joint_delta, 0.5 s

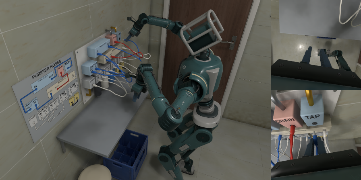R joints 123 32 -98 78 92 -77 39, 610 -162 1221, 59 7 -80, 13 -99 1, 13. L joints 140 86 -112 133 103 -97 41, 327 325 1073, 25 -4 -97, -13 -99 1, 28. Torso joints 375. Base. Camera -32 1199 1763, 32 -77 -56, -92 -39 1

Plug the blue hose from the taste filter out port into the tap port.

R500500500500500500500487 L482593500525469456437500 B500500500
